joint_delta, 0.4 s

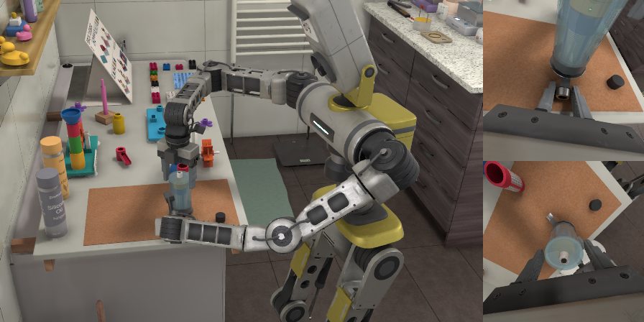R joints 85 52 -86 108 -93 91 -164, 427 -219 139, 0 0 -100, -63 78 0, 76. L joints 50 -9 -51 43 -93 73 -84, 446 -168 18, -30 -76 -58, -93 37 0, 30. Torso joints 459. Base. Camera 809 1097 1015, -34 -79 -51, -92 39 2

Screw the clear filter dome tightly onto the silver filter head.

R497500504501498502607481 L500499500499500500500492 B500500500
